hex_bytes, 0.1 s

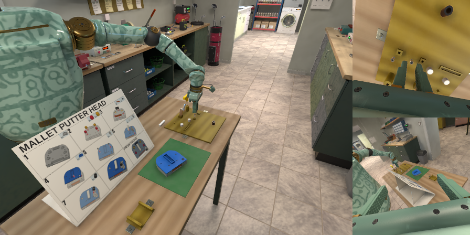R -590 190 276, 86 26 43, 40 14 -90, 110. L 99 576 935, 0 100 0, -35 0 -94, 19. Base. Camera 622, -1 56 83, 100 1 0

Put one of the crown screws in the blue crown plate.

800800800800800800000802800828800800800D2E800800800
